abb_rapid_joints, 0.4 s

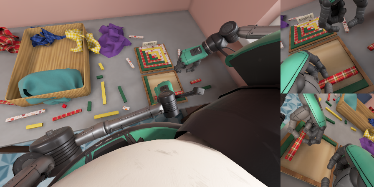R joints 66 105 -95 114 128 -47 -86, 290 -387 83, -1 0 -100, 37 93 -1, 9, tips 18 30 107, 18 65 108, 6 43 74, -10 40 66, -22 39 59. L joints 37 -8 -93 92 -1 -74 94, 229 -287 32, -12 -36 -92, -97 25 3, 4, tips 18 -33 107, 18 -59 108, 6 -45 63, -10 -43 56, -22 -42 51. Torso joints 295. Base. Head -27 61. Camera 88 -31 548, 37 -23 -90, -46 -89 3
T_ROB_R: MoveAbsJ [66.5,104.6,-94.8,113.6,127.6,-46.5,-85.9], vmax, fine, tool0;
T_ROB_R: g_MoveTo 9.3;
T_ROB_R: Set_thumb [17.9,29.7,106.7];
T_ROB_R: Set_index [17.5,64.7,107.6];
T_ROB_R: Set_middle [6.5,43.4,74.4];
T_ROB_R: Set_ring [-9.8,40.4,65.8];
T_ROB_R: Set_little [-21.7,39.4,59.5];
T_ROB_L: MoveAbsJ [36.9,-8.0,-92.8,92.0,-1.0,-73.7,93.9], vmax, fine, tool0;
T_ROB_L: g_MoveTo 4.4;
T_ROB_L: Set_thumb [17.6,-32.7,106.7];
T_ROB_L: Set_index [18.2,-58.9,108.2];
T_ROB_L: Set_middle [6.3,-45.2,63.0];
T_ROB_L: Set_ring [-10.2,-43.1,55.8];
T_ROB_L: Set_little [-22.1,-41.9,51.1];
Set_torso [294.9];
Set_base [0.0,0.0,0.0];
Set_head [-27.4,60.6];

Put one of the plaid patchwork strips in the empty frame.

T_ROB_R: MoveAbsJ [66.5,104.6,-94.8,113.6,127.6,-46.5,-86.0], vmax, fine, tool0;
T_ROB_R: g_MoveTo 9.7;
T_ROB_R: Set_thumb [17.9,29.8,106.7];
T_ROB_R: Set_index [17.1,64.5,108.4];
T_ROB_R: Set_middle [6.5,43.5,74.6];
T_ROB_R: Set_little [-21.5,39.4,59.6];
T_ROB_L: MoveAbsJ [36.5,-7.9,-93.1,91.3,-1.8,-72.6,94.3], vmax, fine, tool0;
T_ROB_L: g_MoveTo 0.0;
T_ROB_L: Set_thumb [17.9,-39.4,103.3];
T_ROB_L: Set_index [19.4,-52.5,104.7];
T_ROB_L: Set_middle [6.4,-44.4,62.8];
T_ROB_L: Set_ring [-10.3,-43.4,55.5];
T_ROB_L: Set_little [-21.6,-41.5,51.2];
